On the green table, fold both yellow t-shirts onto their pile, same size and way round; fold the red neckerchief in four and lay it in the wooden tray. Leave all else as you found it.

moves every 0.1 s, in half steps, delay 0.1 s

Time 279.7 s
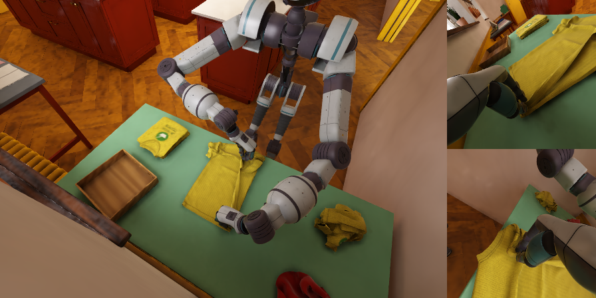C554 R533730406498600501585502447000t520545654i530563655m506566654e435673501 L509733320498600501587502450000t521454653i530433655m506434654e616680373

R491504507507500511500t501482500i500524499m500515500 L494502505505500512500t500519500i500482499m500482500
R491504507505500512500t500488500i500515499m500513501 L492502505505500512500t500512501i500490499
R489504507505500512500t500496500i500505500 L492504505507500511500m500497500
R489504509507500509500 L492504505507500509500
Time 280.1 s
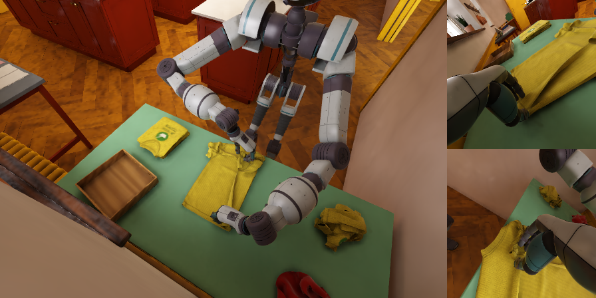C554 R531731408491599505585511448037t521529653i530587655m506585654e435672498 L507733321490599505587511451037t521471653i530414654m506413654e617683375

R491500507507500509500i500499500 L492502505505500508500t500499500
R491502509505500508500 L490500505503500506500
R491500509 L491500507502500504500
R487502509 L489500507
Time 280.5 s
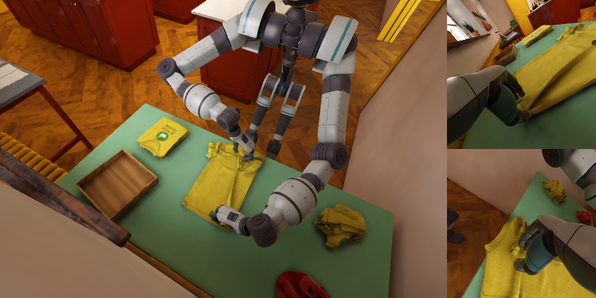C554 R528732410485598509584517448038t521529654i530587655m506587655e434671497 L505733323485599508586517451038t521471653i530413654m506413655e616684375

R487500509e491488511 L489502507
R485500509 L487500507
R485500509 L489502507
R487502511 L487500507
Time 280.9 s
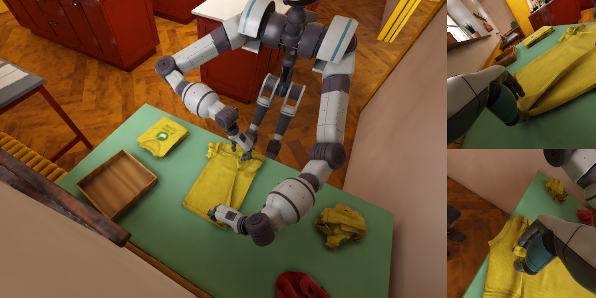C554 R526732412485598508584517448038t521529654i530587655m506587655e433669500 L503733324485599509586517452038t521471653i530413654m506413655e615685376

R487502511 L487500507
R487500509 L487500509
R485500509 L489500507e500496498
R487500509 L489500507e500496498
